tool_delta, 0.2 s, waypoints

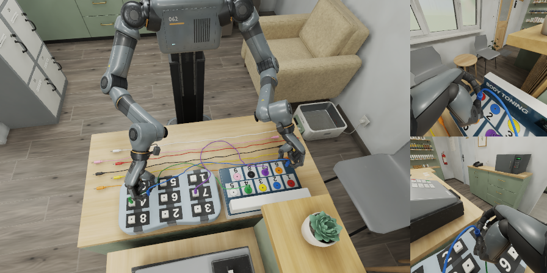R -182 780 255, 42 82 -39, -74 6 -67, 0, tips 15 34 107, 25 57 109, 6 45 64, -14 43 56. L 346 790 380, -25 81 -53, -94 -8 33, 0, tips 15 -34 107, 25 -57 109, 6 -45 63, -14 -43 57. Base. Camera 945, 2 84 54, 100 -3 0

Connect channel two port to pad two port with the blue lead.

R518497540503510506499t505517491i499484488m500500500r500500500 L512497535498509493501t505483491i499517488m500500500r500500500 B500500500
